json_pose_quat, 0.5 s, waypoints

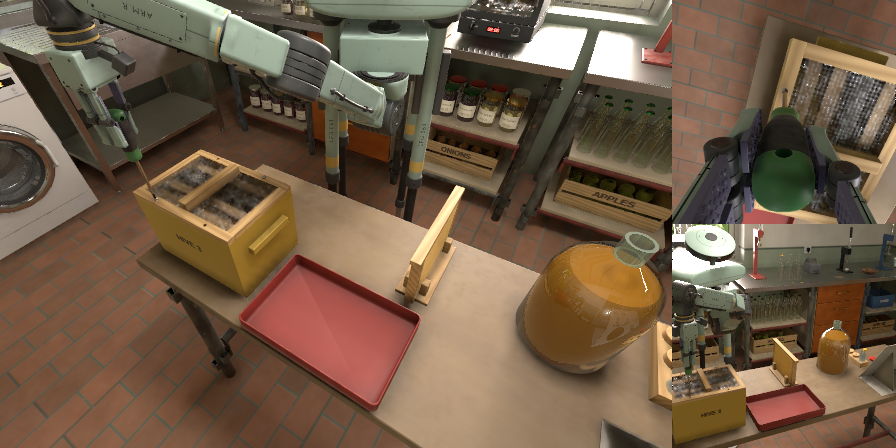R 558 -468 366, 1 -2 -100, -99 17 -1, 31. Base. Camera 1078 -5 686, -70 -9 -71, -12 99 -1
{"arm": {"position": [0.558, -0.468, 0.366], "rotation": [0.003, 0.645, -0.764, 0.008], "gripper": 0.031}, "base": [0.000, 0.000, 0.000]}

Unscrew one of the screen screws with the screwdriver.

{"arm": {"position": [0.558, -0.469, 0.371], "rotation": [0.003, 0.600, -0.800, 0.006], "gripper": 0.015}}
